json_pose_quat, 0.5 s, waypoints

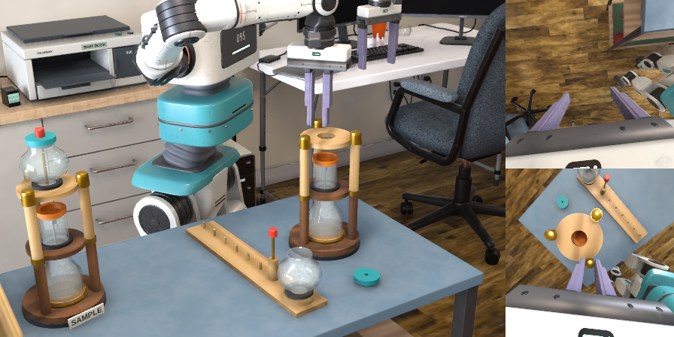R 438 -212 273, 0 0 -100, -100 -9 0, 22. L 400 381 258, 0 1 -100, -54 -84 0, 100. Base. Camera 950 -1609 779, -40 83 -39, 90 43 -2
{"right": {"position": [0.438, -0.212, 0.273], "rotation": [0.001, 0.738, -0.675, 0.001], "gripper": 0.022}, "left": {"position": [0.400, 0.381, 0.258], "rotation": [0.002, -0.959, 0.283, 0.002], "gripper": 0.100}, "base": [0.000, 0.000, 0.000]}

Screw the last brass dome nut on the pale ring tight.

{"right": {"position": [0.438, -0.212, 0.270], "rotation": [0.001, 0.588, -0.809, 0.001], "gripper": 0.000}, "left": {"position": [0.400, 0.380, 0.258], "rotation": [0.001, -0.958, 0.287, -0.003]}}
